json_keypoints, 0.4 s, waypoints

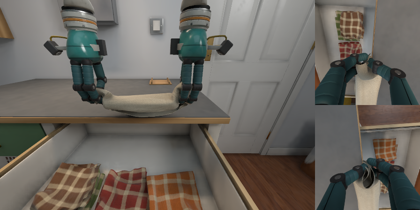R 467 -73 247, -1 1 -100, -100 2 1, 0, tips 0 -5 143, 12 7 145, -12 8 145. L 470 158 245, -1 0 -100, 100 -1 -1, 0, tips 0 6 142, 12 -7 145, -12 -8 145. Base. Head 0 24. Camera 192 0 348, 91 0 -41, 0 -100 0
{"right": {"points": [468.6, -74.2, 366.9, 477.1, -73.2, 246.8, 457.2, -72.9, 247.0], "thumb": [0.0, -5.2, 142.7], "index": [11.5, 6.9, 145.2], "middle": [-11.5, 7.6, 145.3]}, "left": {"points": [470.5, 158.0, 365.4, 479.6, 158.2, 245.4, 459.6, 158.4, 245.5], "thumb": [0.0, 5.7, 142.1], "index": [11.5, -7.0, 144.7], "middle": [-11.5, -8.0, 144.7]}, "base": [0.0, 0.0, 0.000], "head": [0.000, 0.419]}

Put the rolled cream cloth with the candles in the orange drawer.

{"right": {"points": [438.4, -59.9, 366.0, 444.8, -58.9, 245.7, 424.8, -58.6, 246.3], "thumb": [0.0, 12.7, 132.4], "index": [11.5, -8.8, 137.7], "middle": [-11.5, -8.0, 137.8]}, "left": {"points": [437.6, 172.1, 364.2, 445.2, 172.4, 244.0, 425.2, 172.5, 244.4], "thumb": [0.0, -10.7, 133.0], "index": [11.5, 6.9, 138.4], "middle": [-11.5, 6.4, 137.8]}, "base": [0.0, -0.1, 0.000], "head": [-0.002, 0.421]}
